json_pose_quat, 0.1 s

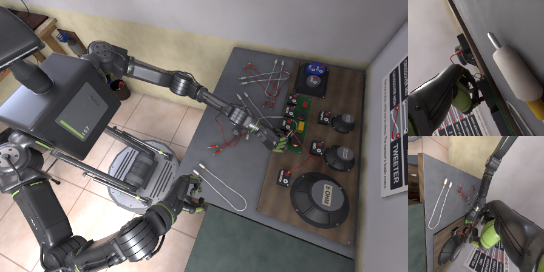R 576 -108 224, 68 35 -64, -54 83 -12, 10, tips 17 29 106, 18 65 107, 6 44 74, -10 40 66, -21 39 60. L 787 235 46, 82 47 -31, -49 87 3, 0, tips 15 -37 106, 18 -56 108, 7 -45 63, -10 -43 56, -21 -41 51. Base. Camera 668 -201 807, -24 40 -88, 93 36 -9
{"right": {"position": [0.576, -0.108, 0.224], "rotation": [0.419, -0.282, 0.860, 0.068], "gripper": 0.010, "thumb": [0.017, 0.029, 0.106], "index": [0.018, 0.065, 0.107], "middle": [0.006, 0.044, 0.074], "ring": [-0.010, 0.040, 0.066], "little": [-0.021, 0.039, 0.060]}, "left": {"position": [0.787, 0.235, 0.046], "rotation": [0.564, -0.194, 0.786, 0.161], "gripper": 0.000, "thumb": [0.015, -0.037, 0.106], "index": [0.018, -0.056, 0.108], "middle": [0.007, -0.045, 0.063], "ring": [-0.010, -0.043, 0.056], "little": [-0.021, -0.041, 0.051]}, "base": [0.000, 0.000, 0.000]}

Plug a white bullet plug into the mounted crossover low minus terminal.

{"right": {"position": [0.577, -0.107, 0.223], "rotation": [0.418, -0.283, 0.861, 0.068], "gripper": 0.011, "index": [0.018, 0.066, 0.107]}, "left": {"position": [0.786, 0.236, 0.040], "rotation": [0.559, -0.193, 0.789, 0.164], "thumb": [0.019, -0.046, 0.102], "index": [0.020, -0.047, 0.102]}}
